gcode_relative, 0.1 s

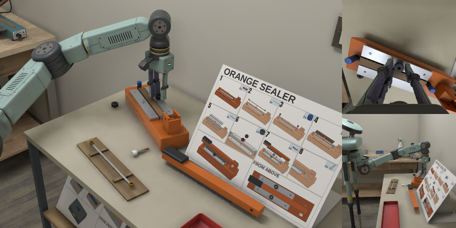R 809 -117 932, 0 -1 -100, 0 -100 1, 28. Base. Camera -86 -970 1630, 63 56 -53, 68 -73 3

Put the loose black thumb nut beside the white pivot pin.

G91 G1 X0.0 Y0.4 Z0.7 A-0.1 B0.0 C-10.8 S28.3
